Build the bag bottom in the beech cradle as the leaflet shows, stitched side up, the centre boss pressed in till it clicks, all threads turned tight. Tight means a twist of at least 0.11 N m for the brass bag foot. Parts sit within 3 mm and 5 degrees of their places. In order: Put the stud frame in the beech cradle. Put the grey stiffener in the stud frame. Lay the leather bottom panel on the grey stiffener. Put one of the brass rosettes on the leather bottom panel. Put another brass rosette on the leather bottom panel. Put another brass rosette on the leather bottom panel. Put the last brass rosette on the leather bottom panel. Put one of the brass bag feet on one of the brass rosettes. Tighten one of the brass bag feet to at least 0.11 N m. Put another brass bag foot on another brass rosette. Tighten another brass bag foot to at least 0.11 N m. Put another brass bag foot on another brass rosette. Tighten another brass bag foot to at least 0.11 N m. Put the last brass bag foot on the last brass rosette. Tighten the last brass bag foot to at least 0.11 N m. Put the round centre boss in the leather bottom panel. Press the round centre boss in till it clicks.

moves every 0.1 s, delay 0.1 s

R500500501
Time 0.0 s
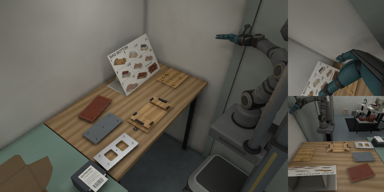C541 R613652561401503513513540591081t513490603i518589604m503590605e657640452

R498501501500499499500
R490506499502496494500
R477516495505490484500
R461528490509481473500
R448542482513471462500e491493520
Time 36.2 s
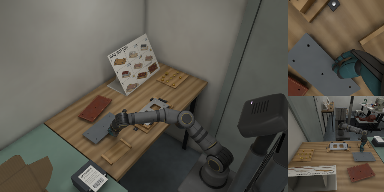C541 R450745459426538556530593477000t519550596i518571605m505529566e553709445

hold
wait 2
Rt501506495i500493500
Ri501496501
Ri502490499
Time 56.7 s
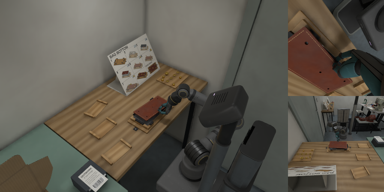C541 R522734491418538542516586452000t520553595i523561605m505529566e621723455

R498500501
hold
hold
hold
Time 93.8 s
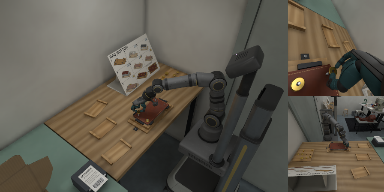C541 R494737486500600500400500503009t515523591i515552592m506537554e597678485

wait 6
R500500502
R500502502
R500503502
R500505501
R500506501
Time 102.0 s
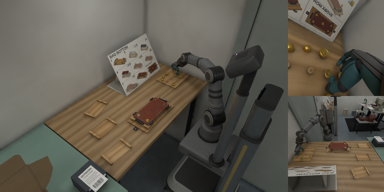C541 R560744600500600500462500592020t514517590i514562591m506537562e600681505

R500516501
R500516501
R500513501
R500508501
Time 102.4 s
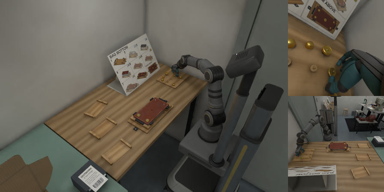C541 R560749600500600500462500592020t514517590i514562591m506537562e599682506

R500504500
hold
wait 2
Rt501505500i501495500
hold
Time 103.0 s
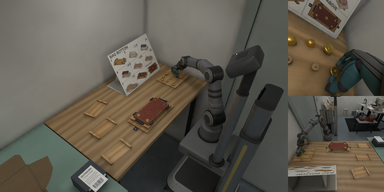C541 R560751600500600500462500592020t514517590i514562591m506537562e599682506

hold
Ri500495500
Rt500501500
Rt500502500i500496500
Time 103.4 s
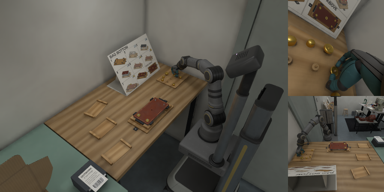C541 R560751600500600500462500592013t515521590i515557591m506537562e599682506

Rt500503500i501495500
Ri500500501
Rt500501499i500499499
Rt500502499i500497498m500500497
hold
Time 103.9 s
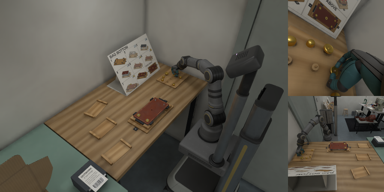C541 R560751600500600500462500592010t514523591i515554592m506537562e599682506

Rt501503499i501495499
Rm500500497
Rt500503499
Rm500500497
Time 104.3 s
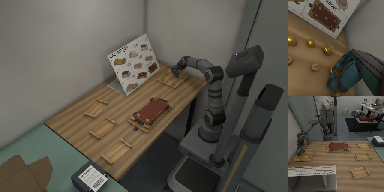C541 R560751600500600500462500592009t515524590i515553592m506537559e599682506

Rm500500497
hold
R500497501
R499492500
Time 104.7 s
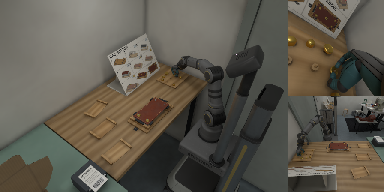C541 R560750600500600500462500592009t515524590i515553592m506537555e599682506

R498485495500498500500
R496479487500496500500
R492478473500492500500
R488479460500488500500
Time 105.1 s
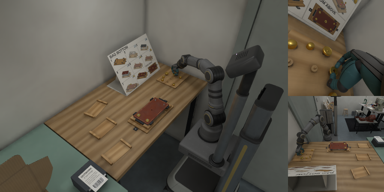C541 R560747598500600500460500592009t515524591i515553592m506537555e600681505

R484484447500485500500
R482488439500483500500
R480492435499482500500
R480493433499482500500
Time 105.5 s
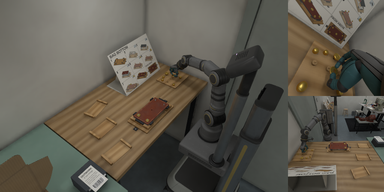C541 R555741583500600501447500585009t515524591i515553592m506537555e604678493

R480494433499482500500
R480494433499482500500
R480494433499482500500
R480494433499482500500
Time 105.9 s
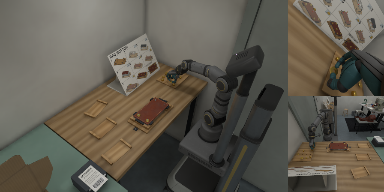C541 R549739561500600501431499573009t514524591i515552592m506537555e609678479

R480495433499482500500e519508467
R480496433499482500500
R480498433499482500500
R480499433499482500500
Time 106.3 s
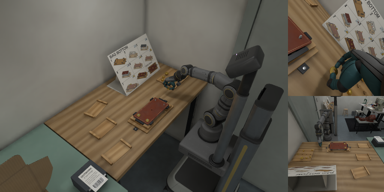C541 R543737542500600501419499559008t514524591i515552592m506537555e616680468

R481501436499483500500
R482501442499485500500
R486501455499488500500
R490501468499491500500
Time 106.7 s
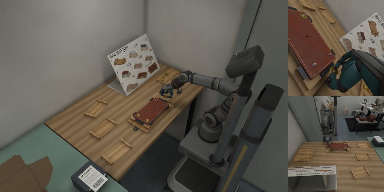C541 R536737518500600501409500541008t514524591i515552592m506537555e622683462

R494500482
R497500492
hold
hold
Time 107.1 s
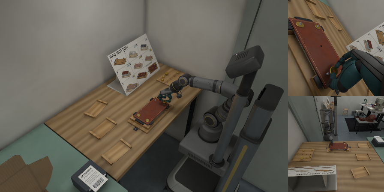C541 R534737509500600500406500534008t514524591i515552592m506537555e625684461

hold
hold
hold
R500500502
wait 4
R500501502
R500502502500500499500
R500504502
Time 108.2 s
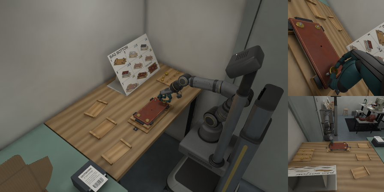C541 R534737510500600500406500533008t514524591i515552592m506537555e625684461

R499506502499500498500
R499507502
R499507502499500498500
R500507501
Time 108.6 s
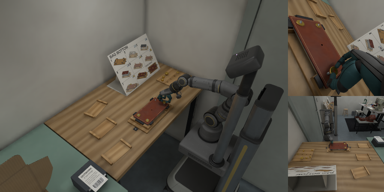C541 R534739510501600499406502533008t514524591i515552592m506537555e624683462

R500507501500500498500
R500506501
R499505501
R499504501
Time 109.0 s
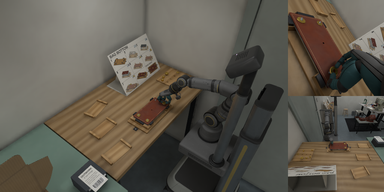C541 R534741510503600499406503533008t514524591i515552592m506537555e623683463

R500503501
R500503501
R500504501
R500505501
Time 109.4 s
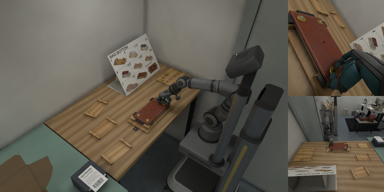C541 R533742510504600499406503533008t514524591i515552592m506537555e622683463

R500500501t501503499
hold
hold
hold
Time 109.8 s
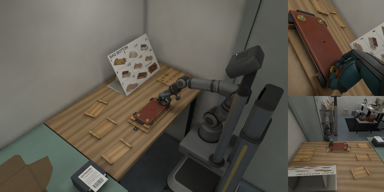C541 R534743510504600499406504533008t515524591i515552591m506537555e622682463

hold
hold
R500498501
R500497501
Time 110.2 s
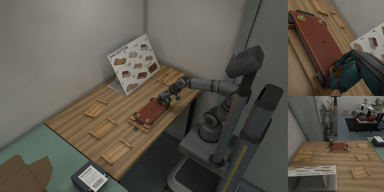C541 R534743510504600499406504533008t515524591i515552591m506537555e622683463

R499497501500499501500
R499498501500499503500
hold
R499499500500500503500
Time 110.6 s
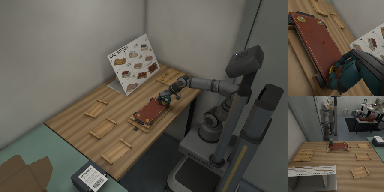C541 R533742510502600499406502533008t515524591i515552591m506537555e623683463

hold
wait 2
R500500501
R500502501
R500503501
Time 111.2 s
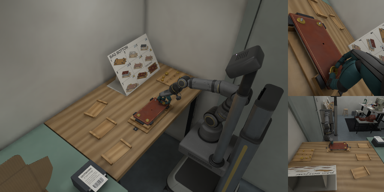C541 R533742510500600500406500533008t515524591i515552591m506537555e624683463

R499503501
R499503501
hold
R500503501
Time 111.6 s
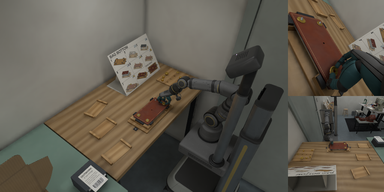C541 R533742510500600500406500533008t515524591i515552591m506537555e624683463

R500500501
hold
hold
hold
